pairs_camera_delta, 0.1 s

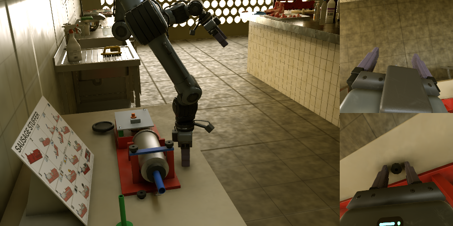R 58 169 1262, 4 93 37, -6 37 -93, 46. L 258 -346 1657, 67 68 29, -9 46 -88, 94. Base. Camera 643, -4 -93 -37

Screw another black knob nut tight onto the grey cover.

R: position x=+0 y=+0 z=+0 grip=-31 | L: position x=+0 y=+0 z=+0 | base forward=+0 left=+0 turn_left=+0.0
